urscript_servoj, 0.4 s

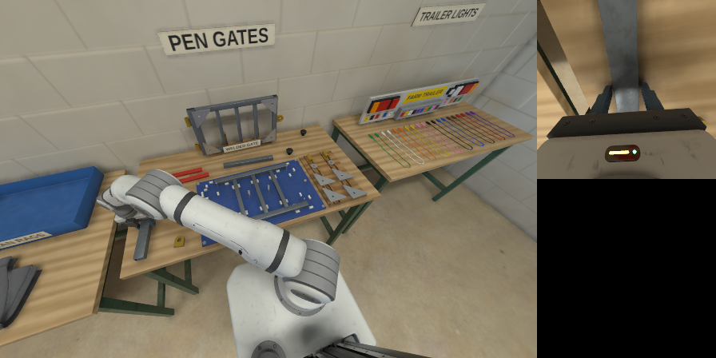R joints -51 70 57 0 53 55, 507 549 9, 0 0 -100, -7 -100 0, 53. Torso joints 599. Base. Camera -4 126 776, 60 -20 -78, -31 -95 0
servoj([-0.8868, 1.2175, 0.9965, 0.0010, 0.9253, 0.9587])
rq_move(132)
set_torso([0.599])
set_base([0.000, 0.000, 0.0000])

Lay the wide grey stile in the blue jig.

servoj([-0.8869, 1.2166, 0.9987, 0.0006, 0.9235, 0.9588])
rq_move(225)
set_base([0.000, 0.000, 0.0001])
